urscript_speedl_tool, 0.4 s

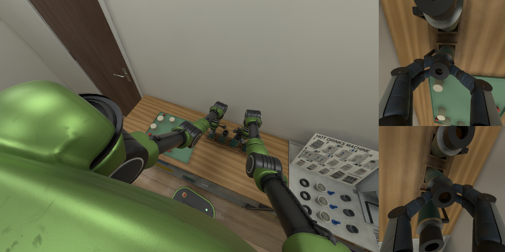R 372 833 434, 1 97 24, 3 -24 97, 36, tips 0 -26 144, 12 27 146, -12 27 146. L 188 867 512, 9 98 15, -47 18 -86, 26, tips 0 22 144, 12 -22 146, -12 -22 146. Base. Head 31 58. Camera 1020, 0 85 53, 100 0 0

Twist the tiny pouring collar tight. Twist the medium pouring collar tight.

speedl(in_tool([0.003, 0.002, 0.001, 0.00, -0.50, 1.98]), a=5) # right
rq_move(210) # right
set_thumb([0.000, 0.000, 0.000]) # right
set_index([0.000, 0.000, 0.000]) # right
set_middle([0.000, 0.000, 0.000]) # right
speedl(in_tool([-0.003, 0.001, 0.000, 0.01, 0.38, 2.08]), a=5) # left
rq_move(232) # left
set_thumb([0.000, 0.000, 0.000]) # left
set_index([0.000, 0.000, 0.000]) # left
set_middle([0.000, 0.000, 0.000]) # left
set_base([0.000, 0.000, 0.000])
set_head([0.00, 0.00])
